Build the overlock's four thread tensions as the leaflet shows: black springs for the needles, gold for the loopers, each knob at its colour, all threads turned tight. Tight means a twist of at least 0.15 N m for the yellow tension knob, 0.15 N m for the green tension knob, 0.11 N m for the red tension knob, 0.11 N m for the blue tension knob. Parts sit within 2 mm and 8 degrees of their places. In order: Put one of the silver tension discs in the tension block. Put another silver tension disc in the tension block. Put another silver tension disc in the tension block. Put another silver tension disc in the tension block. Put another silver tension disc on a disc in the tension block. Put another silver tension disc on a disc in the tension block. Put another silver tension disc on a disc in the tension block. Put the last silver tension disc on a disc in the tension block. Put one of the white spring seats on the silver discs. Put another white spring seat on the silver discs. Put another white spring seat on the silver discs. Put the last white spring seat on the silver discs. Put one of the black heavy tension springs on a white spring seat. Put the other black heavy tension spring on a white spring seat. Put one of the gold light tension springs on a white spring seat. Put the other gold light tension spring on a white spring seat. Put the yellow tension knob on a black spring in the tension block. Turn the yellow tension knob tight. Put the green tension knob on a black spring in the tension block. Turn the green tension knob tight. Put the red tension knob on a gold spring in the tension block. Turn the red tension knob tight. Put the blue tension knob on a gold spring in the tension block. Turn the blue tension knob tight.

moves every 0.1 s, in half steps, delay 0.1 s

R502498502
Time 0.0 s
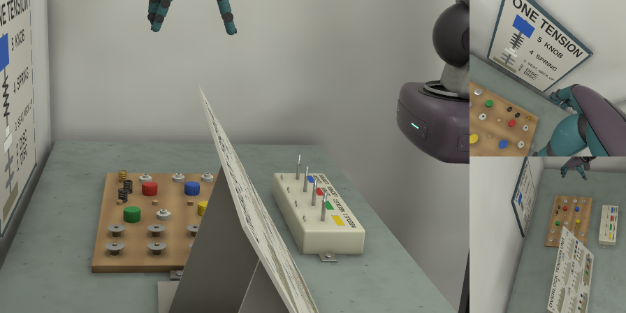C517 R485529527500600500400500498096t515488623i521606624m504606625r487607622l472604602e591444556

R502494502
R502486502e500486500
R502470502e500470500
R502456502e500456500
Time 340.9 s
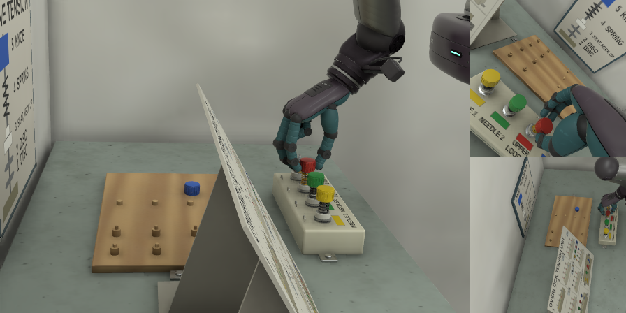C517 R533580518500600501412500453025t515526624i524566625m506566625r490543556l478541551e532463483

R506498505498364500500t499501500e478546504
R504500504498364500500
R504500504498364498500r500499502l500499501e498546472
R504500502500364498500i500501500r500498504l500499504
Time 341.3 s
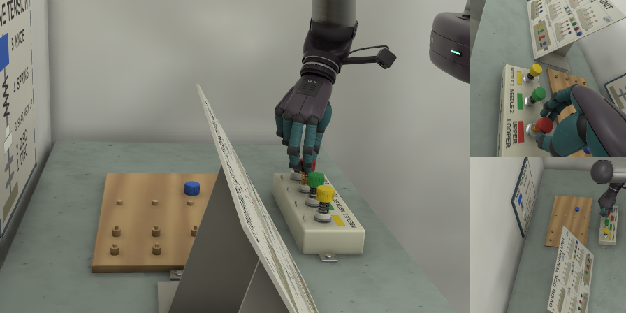C517 R534580518500600500476500403024t514526624i524566625m506566625r490542557l478541551e529470482

R502498502500364498500r500499504e519538447
R502500502500366500500t501500500r500499504l501499504
R500500504500366500500m501501500r500499504l501499504
R500500502500366500500r500499504l501499503e544528428
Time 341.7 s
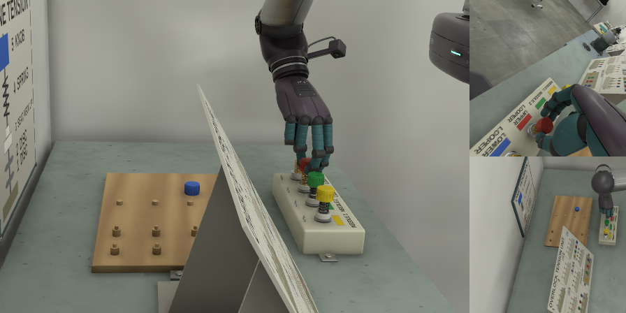C517 R534580518500600500547500412025t515526624i524567625m506566625r490541562l479540556e532475475

R500500502500366498500r500500502l500500502
R502500500500366498500r500500502l500500501
R502498502500366500500l500500501e580518413
R502498502500366500500
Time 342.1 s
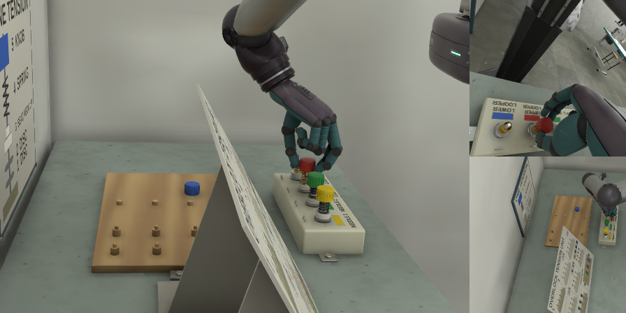C517 R534580518500600500599500486025t515527624i524567625m507567625r490540565l479539559e545480458

R502500500502370500500
R500500500502408500500
R500500500502452500500
hold
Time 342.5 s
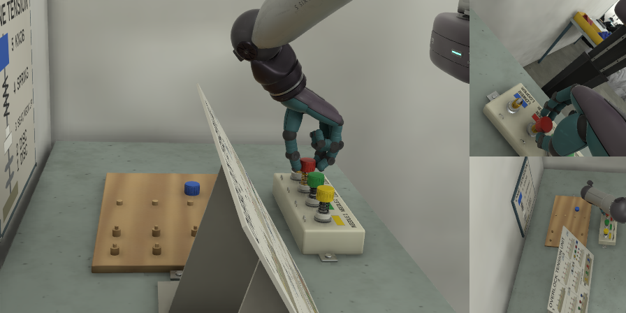C517 R534580518500600500589500545025t515527624i524567625m507567625r490540566l479539559e558480447

hold
hold
R504498500500508500500t500504500i500497500m500495500
R504500502500522500500
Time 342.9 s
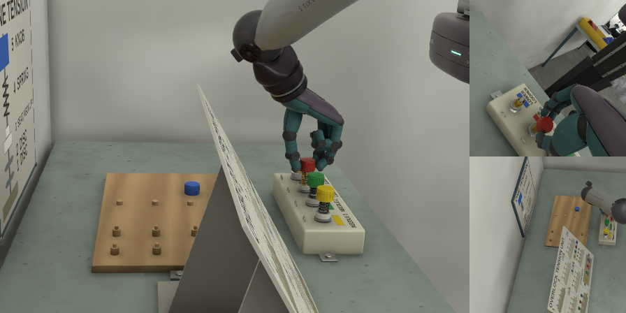C517 R534580518500600501589500545023t515527624i524566625m507566625r490540566l479539559e558481447

R502500502500560502500t500501500i500496500m500495500
R502500504500598502500t500499500i500496500m500496500e425502558
R502500504498624502500i500496500m499500500
R500500502498632500500t501505499i499500500m499498499
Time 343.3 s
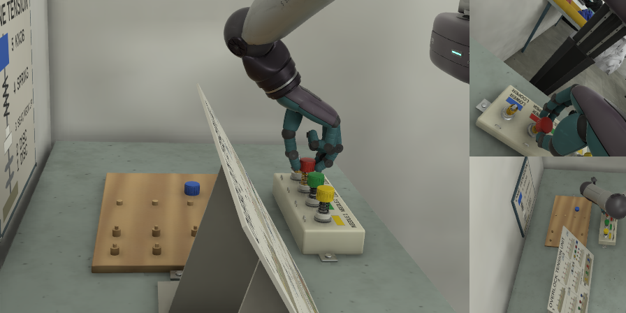C517 R534580518500600501600500507020t515527624i524562625m507563626r490540566l479539559e552480452

R500498500498634500500t501514497i499496499m499493497r500500498l500500498e422486586
R502498500498634500500t502521494i499492497m500489496r500500497l501500497
R502498500498636502500t502522493i499489496m500489495r500500497
R502498502498636502500t502522492i498489496m500488495r500500497l501501497e456474572
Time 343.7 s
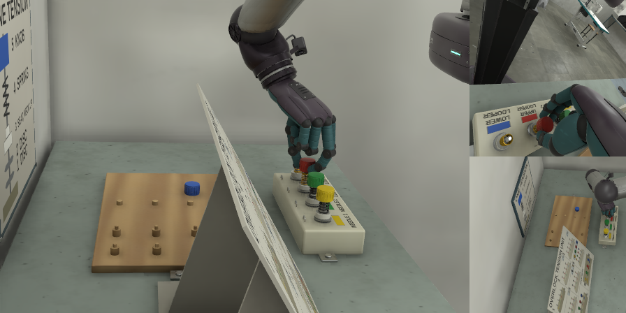C517 R534581518500600501564500424016t515530624i524561625m506561625r490540563l479539557e535477470

R502498502500634502500r500500497
R502498502500632500500r500500497l500500498
R502498502500632502500r500500497l500500498e484464549
R502498502498634502500
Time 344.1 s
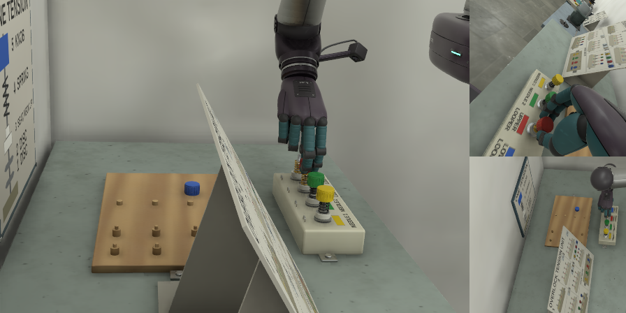C517 R534581518500600501487501401016t515530624i523561625m507562625r490540559l479540554e530472481

R502498502500634502500r500501498l500501498e500462524
R502498502500634502500
R502498502500634502500e519456492
R502498502500634502500r499501499l500501499
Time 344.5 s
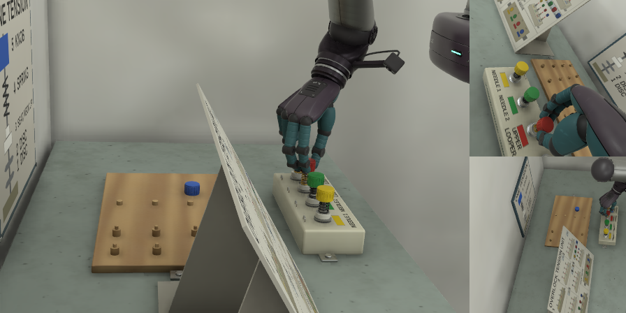C517 R534581518500600500417500444016t515530624i523561625m507561625r490541557l479541552e530464484

R500498502502632500500e550446458
R500498502502632500500
R502498504502630500500r500502499
R502498504502624502500e584446431
